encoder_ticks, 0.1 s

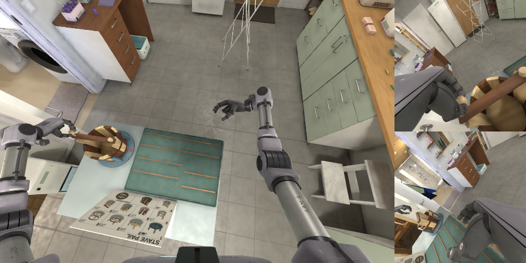R joints 41 7 49 67 -91 7, 576 -119 329, -55 78 -31, 82 43 -37, 64, tips 14 7 124, 24 86 125, 5 86 126, -11 40 66, -27 38 59. L joints 10 57 71 73 -56 -29, 476 651 321, 0 0 -100, -99 13 0, 14, tips 14 -32 124, 22 -60 125, 5 -62 124, -12 -43 56, -28 -40 51. Torso joints 712. Base. Head 0 69. Camera 216 0 999, 36 0 -93, 0 -100 0
2519,2129,2603,2816,1013,2126,64,14,7,124,24,86,125,5,86,126,-11,40,66,-27,38,59,2161,2697,2853,2873,1411,1718,14,14,-32,124,22,-60,125,5,-62,124,-12,-43,56,-28,-40,51,712,0,0,2048,2049,2830

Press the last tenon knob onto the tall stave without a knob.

2519,2131,2605,2816,1010,2126,65,15,7,124,24,86,125,5,87,126,-11,40,66,-27,38,59,2157,2697,2858,2874,1413,1722,1,16,-45,120,21,-53,123,5,-56,122,-12,-42,56,-27,-40,51,712,7,38,2048,2049,2830
